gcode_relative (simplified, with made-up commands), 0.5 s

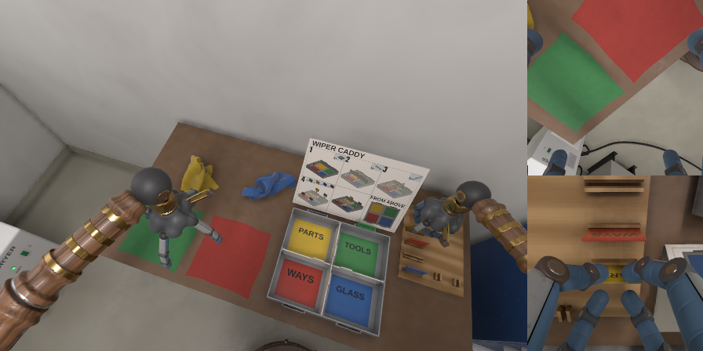R 825 -233 78, 0 0 -100, 71 71 0, 29, tips 0 -24 178, 24 0 178, 0 24 179, -24 0 179. L 485 537 278, 0 0 -100, 2 -100 0, 195, tips 0 110 179, 110 0 179, 0 -110 179, -110 0 179. Base. Camera 315 229 1090, 45 15 -88, 32 -95 0

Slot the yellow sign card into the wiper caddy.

T1 G91 G1 X0.4 Y0.4 Z-7.6 A0.0 B0.0 C0.0 S28.4
T2 G91 G1 X0.4 Y0.2 Z-0.3
